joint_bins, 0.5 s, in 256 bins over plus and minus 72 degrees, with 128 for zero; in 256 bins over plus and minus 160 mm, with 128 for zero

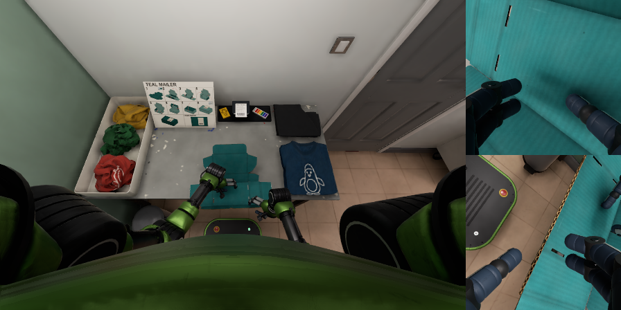R joints -9 -28 99 7 -89 -38, 235 -115 65, 19 52 -83, 71 52 48, 44, tips 0 -31 146, 12 30 146, -12 30 146. L joints -27 -6 77 -2 -83 -48, 348 18 35, 4 -53 -85, -29 81 -51, 45, tips 0 32 145, 12 -30 147, -12 -30 147. Torso joints 838. Base. Head 0 65. Camera 91 -1 1022, 43 0 -90, 0 -100 0

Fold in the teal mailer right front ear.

127 129 127 127 129 129 90 128 128 128 128 128 128 128 128 128 128 128 128 128 128 128 135 128 128 128 128 128 128 128 128 128 128 128 128 128 128 128
